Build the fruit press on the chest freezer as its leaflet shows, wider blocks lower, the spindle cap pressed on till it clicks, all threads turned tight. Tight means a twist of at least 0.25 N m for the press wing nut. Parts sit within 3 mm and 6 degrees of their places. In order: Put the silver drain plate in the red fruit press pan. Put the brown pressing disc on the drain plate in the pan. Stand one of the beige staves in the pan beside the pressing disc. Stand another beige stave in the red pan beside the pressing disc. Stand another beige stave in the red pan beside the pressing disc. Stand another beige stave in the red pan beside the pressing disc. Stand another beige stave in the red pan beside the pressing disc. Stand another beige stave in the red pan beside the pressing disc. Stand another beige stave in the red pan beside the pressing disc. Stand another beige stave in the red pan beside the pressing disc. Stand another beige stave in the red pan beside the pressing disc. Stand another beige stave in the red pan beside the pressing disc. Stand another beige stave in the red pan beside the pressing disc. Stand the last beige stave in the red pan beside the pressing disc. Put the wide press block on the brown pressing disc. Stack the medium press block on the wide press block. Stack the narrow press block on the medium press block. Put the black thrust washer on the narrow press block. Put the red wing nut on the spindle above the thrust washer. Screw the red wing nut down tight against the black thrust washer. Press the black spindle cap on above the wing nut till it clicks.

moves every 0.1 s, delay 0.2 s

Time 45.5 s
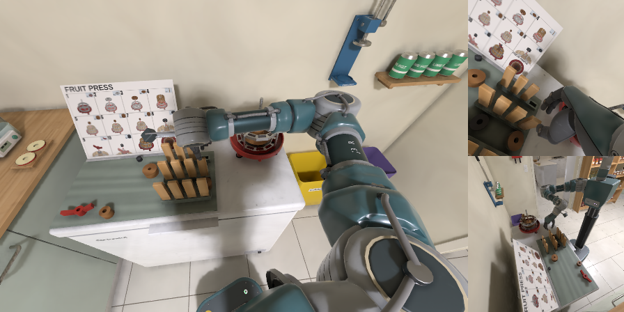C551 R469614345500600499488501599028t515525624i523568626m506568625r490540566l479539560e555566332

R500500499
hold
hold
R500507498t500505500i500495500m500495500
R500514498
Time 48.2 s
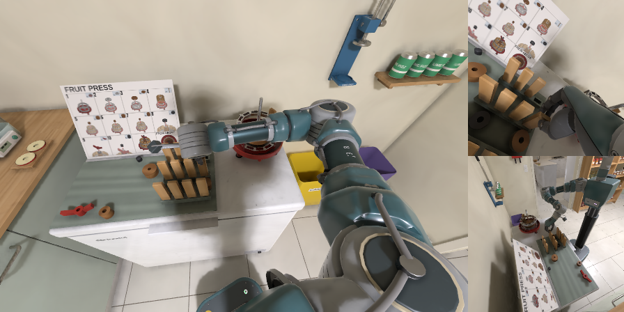C551 R469621345499600499489500599007t515534624i523556626m506557625r491540562l480538555e555570332

R500466498e500484502
R499471499e498485502
R499482499e499491501
Re500498500
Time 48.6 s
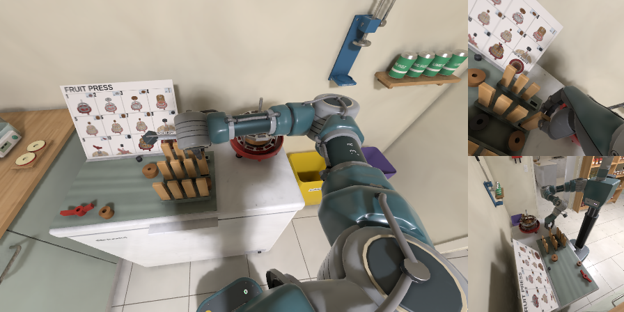C551 R469611345499600500489500599007t515534624i523556626m506557625r491540562l480538555e555565332

hold
hold
hold
R501487500
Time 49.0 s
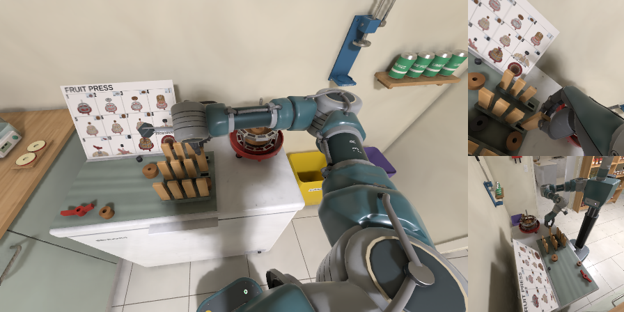C551 R469608345499600500489500599007t515534624i523556626m506557625r491540562l480538555e555564332

R505473502500498500500
R516461509501490500500
R528456516501481500500
R539458523500473500500
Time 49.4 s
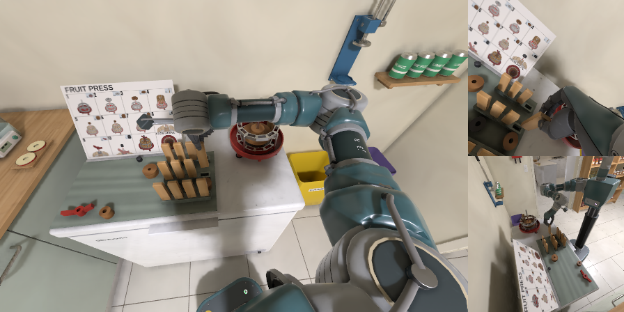C551 R473598347499600500482500598007t515534624i523556626m506557625r491540562l480538555e560560332

R545464526500468501500
R546471528500465501500
R546477529500464501500
R545483529499465501500
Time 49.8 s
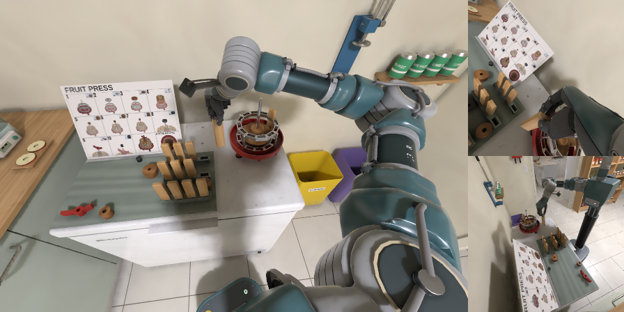C551 R490583358499600500441499581007t515534624i523556626m506557625r491540562l480538555e584555320

R545486528500466501500
R547489529500465501500
R550492530500464501500e498499503
R552497532500466500500e489498511
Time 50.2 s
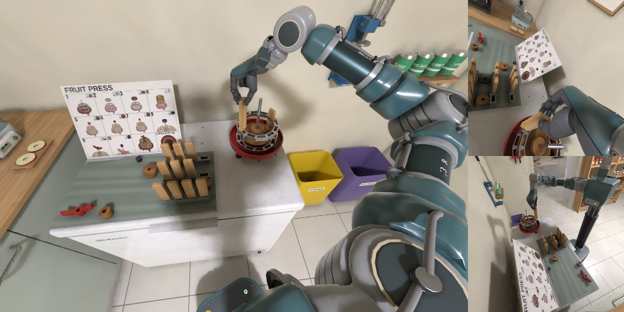C551 R510576371497600498409498542007t515534624i523556626m506557625r491540562l480538555e592555313

R553501533500469500500e479499519
R549510530500475500500e477501519
R543518526500483500500e477501517
R529522516500491499500e485502510
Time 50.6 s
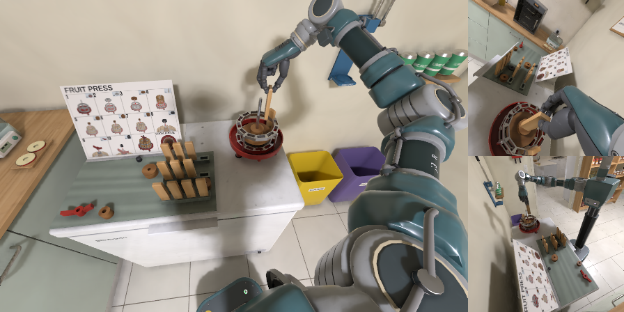C551 R532577386496600497400496498007t515534624i523556626m506557625r491540562l480538555e585555318

R513522506
R503514500
hold
hold
